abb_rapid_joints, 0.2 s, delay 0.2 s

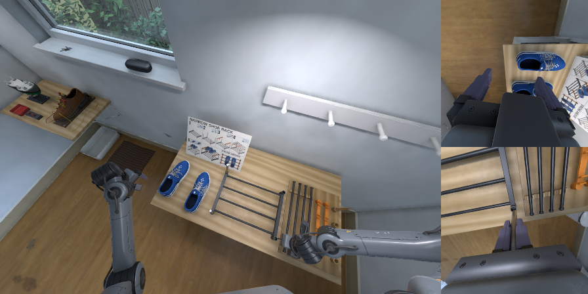R joints 37 74 -115 128 -20 -50 -40, 101 -303 960, 0 0 -100, -46 -89 0, 13. L joints 2 9 9 106 26 -111 19, 420 380 1070, 0 0 -100, 78 -62 0, 94. Torso joints 678. Base. Camera 222 -7 1791, 45 -5 -89, -12 -99 0
T_ROB_R: MoveAbsJ [37.3,73.8,-115.1,128.2,-20.3,-49.6,-39.9], vmax, fine, tool0;
T_ROB_R: g_MoveTo 13.0;
T_ROB_L: MoveAbsJ [1.9,9.3,8.5,105.7,25.7,-110.8,18.6], vmax, fine, tool0;
T_ROB_L: g_MoveTo 94.0;
Set_torso [678.0];
Set_base [0.0,0.0,0.0];

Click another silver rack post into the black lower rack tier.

T_ROB_R: MoveAbsJ [37.1,73.1,-114.9,128.3,-20.9,-50.3,-39.0], vmax, fine, tool0;
T_ROB_R: g_MoveTo 0.0;
Set_base [-0.1,0.1,0.0];
